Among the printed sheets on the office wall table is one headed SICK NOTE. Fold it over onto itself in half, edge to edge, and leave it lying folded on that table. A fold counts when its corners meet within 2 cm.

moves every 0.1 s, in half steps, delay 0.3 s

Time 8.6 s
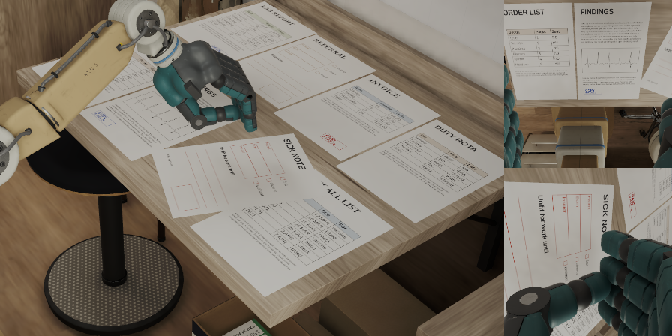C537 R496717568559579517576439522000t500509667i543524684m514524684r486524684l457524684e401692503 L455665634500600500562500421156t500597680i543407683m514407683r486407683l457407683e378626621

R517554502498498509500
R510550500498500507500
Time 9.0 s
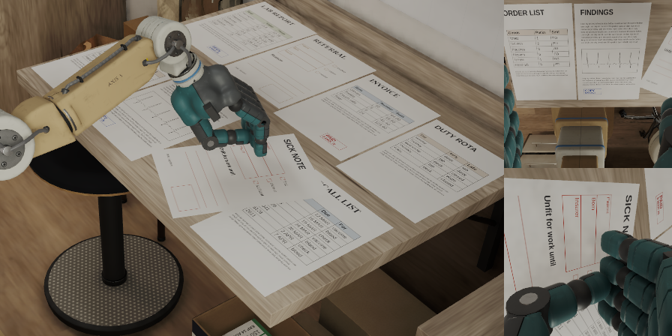C537 R502731569550585515582448524000t500509667i543524684m514524684r486524684l457524684e406689505 L455665634500600500562500421156t500597680i543407683m514407683r486407683l457407683e378627621

R496532501
R496524499
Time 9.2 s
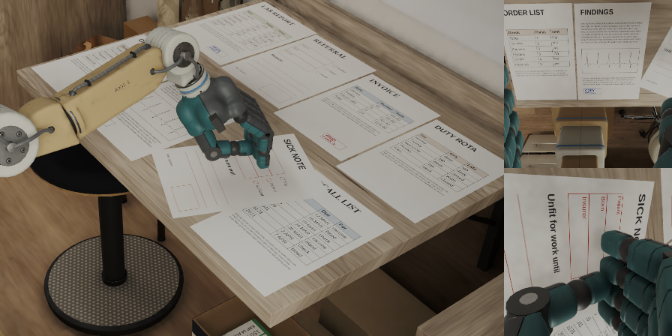C537 R503737569548587514583450524000t500509667i543524684m514524684r486524684l457524684e408689506 L455665634500600500562500421156t500597680i543407683m514407683r486407683l457407683e378627621

R498518499
R498514499
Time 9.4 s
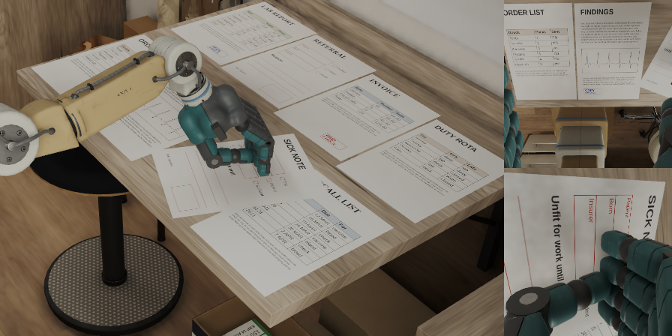C537 R503742569547587514583451525000t500509667i543524684m514524684r486524684l457524684e408688507 L455665634500600500562500421156t500597680i543407683m514407683r486407683l457407683e377627621

R496506501
hold
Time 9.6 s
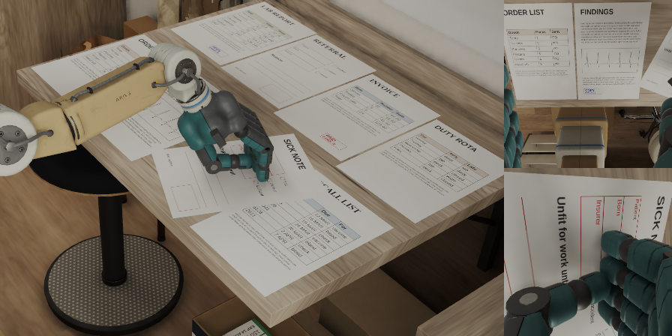C537 R503745569548587514583450524000t500509667i543524684m514524684r486524684l457524684e407689507 L455665634500600500562500421156t500597680i543407683m514407683r486407683l457407683e378627621

hold
R476504493499492504500
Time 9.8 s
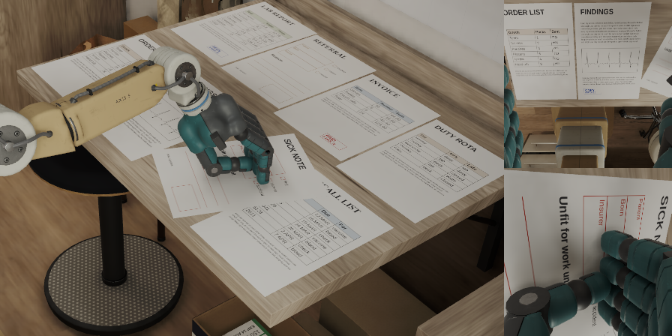C537 R503745569548586514583450524000t500509667i543524684m514524684r486524684l457524684e407689508 L455665634500600500562500421156t500597680i543407683m514407683r486407683l457407683e378627621

R454506488498484507500
R440504480497478511500
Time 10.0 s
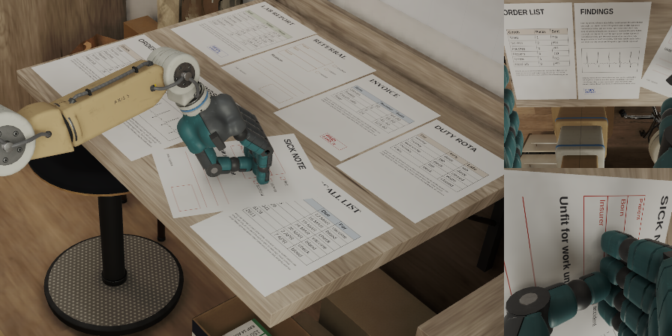C537 R503745569549586514583449524000t500509667i543524684m514524684r486524684l457524684e406689508 L455665634500600500562500421156t500597680i543407683m514407683r486407683l457407683e378626621

R432504473494474516500
R429502468490472519500
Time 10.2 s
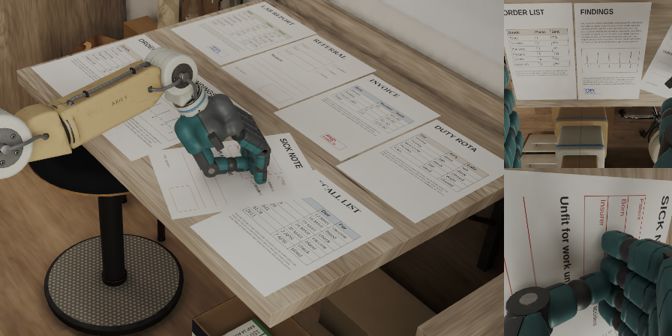C537 R501745569547587516582450528000t500509667i543525684m514525684r486525684l457525684e405690507 L455665634500600500562500421156t500597680i543407683m514407683r486407683l457407683e378626621

R428502466489474521500
R427502462487476522500
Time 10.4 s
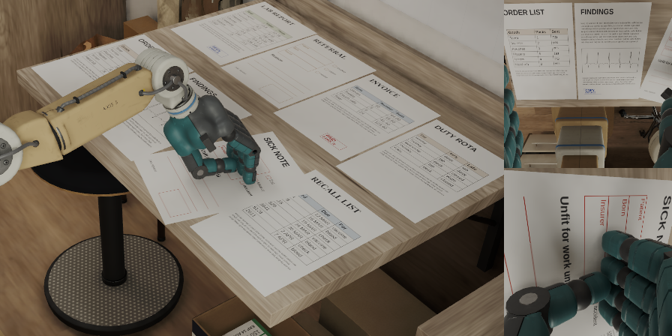C537 R494745567543588519581453536000t500509667i543525684m514525684r486525684l457525684e402691503 L455665634500600500562500421156t500597680i543407683m514407683r486407683l457407683e378626621

R427502460483478525500
R432502459482484527500
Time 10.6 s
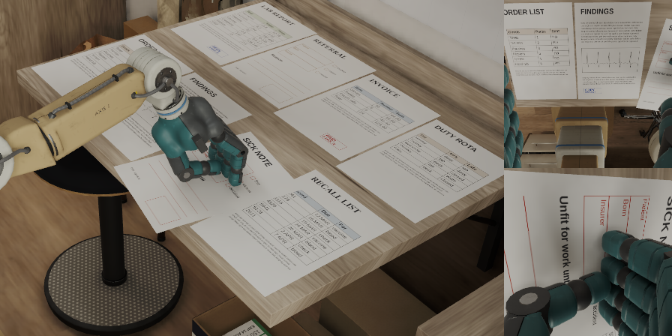C537 R487745564536591520579459545000t500509667i543525684m514525684r486525684l457525684e400692498 L455665634500600500562500421156t500597680i543407683m514407683r486407683l457407683e378626621

R438502457479492526500
R445502460481496523500
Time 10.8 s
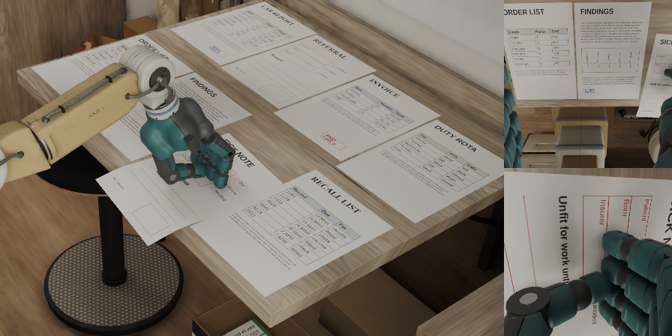C537 R479744560528594519577466554000t500509667i543525684m514525684r486525684l457525684e399693495 L455665634500600500562500421156t500597680i543407683m514407683r486407683l457407683e378626621

R452504462483498523500
R459504465482500521500
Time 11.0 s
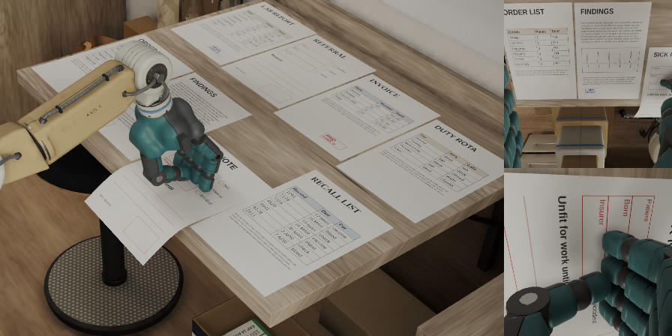C537 R473743556519597515577476559000t500509667i543525684m514525684r486525684l457525684e399692493 L455665634500600500562500421156t500597680i543407683m514407683r486407683l457407683e378626621

R464506472486500518500
R475508481491500513500
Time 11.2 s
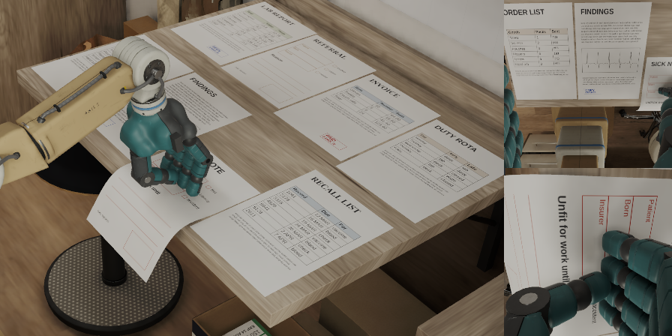C537 R468742552513599510577484561000t500509667i543525684m514525684r486525684l457525684e398692492 L455665634500600500562500421156t500597680i543407683m514407683r486407683l457407683e378626621

hold
hold
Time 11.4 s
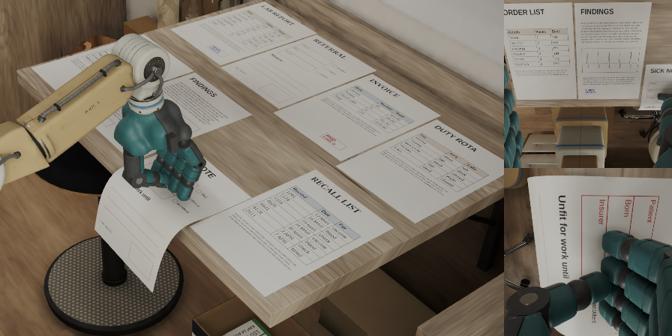C537 R464742549507600506578491562000t500509667i543525684m514525684r486525684l457525684e399692491 L455665634500600500562500421156t500597680i543407683m514407683r486407683l457407683e378626621

R492510494495500505500
hold
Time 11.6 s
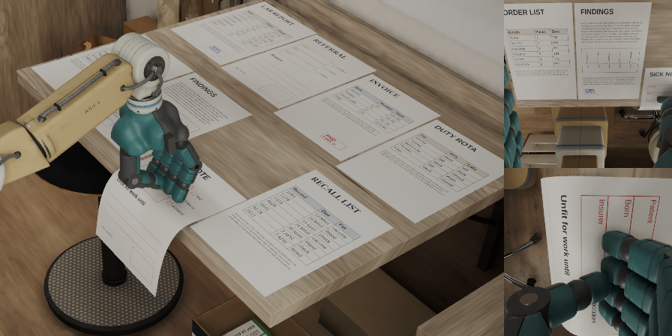C537 R463742548505600504578493562000t500509667i543525684m514525684r486525684l457525684e399692491 L455665634500600500562500421156t500597680i543407683m514407683r486407683l457407683e378626621

hold
hold
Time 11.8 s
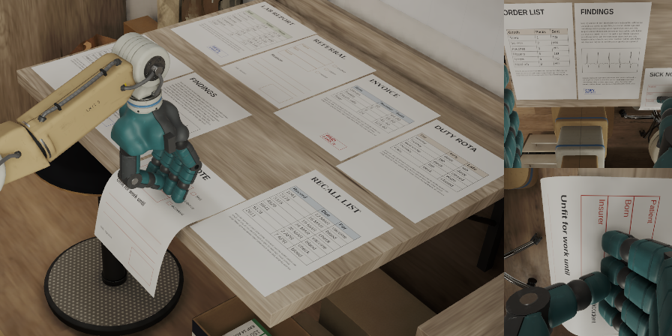C537 R463742548505600504578494562000t500509667i543525684m514525684r486525684l457525684e399692491 L455665634500600500562500421156t500597680i543407683m514407683r486407683l457407683e378626621

R492508494t500481510i500494500m500494500r500494500l500495500
R493506496497502503500t500464514i500499500m500499500r500499500l500500499
R493506496t500467512i500506500m500506500r500506500l500506500
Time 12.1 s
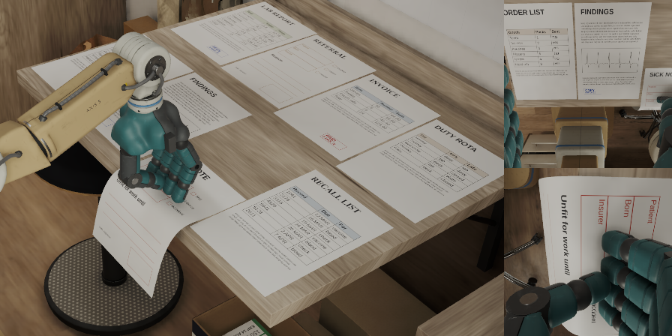C537 R463742548505600504578494562000t500509667i543525684m514525684r486525684l457525684e399692491 L455665634500600500562500421156t500597680i543407683m514407683r486407683l457407683e378626621

R493506496500500500500t500474507i500509500m500509500r500509500
R493508496506500490500t500480503i500509500m500509500r500509500
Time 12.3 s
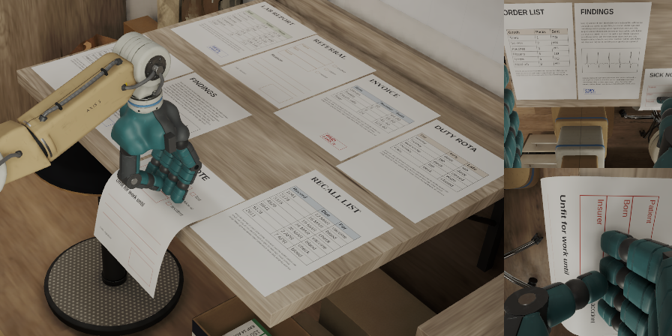C537 R463741548505600504578494562000t500502671i543522684m514522684r486522684l457522684e399692491 L455665634500600500562500421156t500597680i543407683m514407683r486407683l457407683e378626621

R493512496514500482500t500487501i500507500m500507500r500507500
R493512496517500477500t500492500r500505500
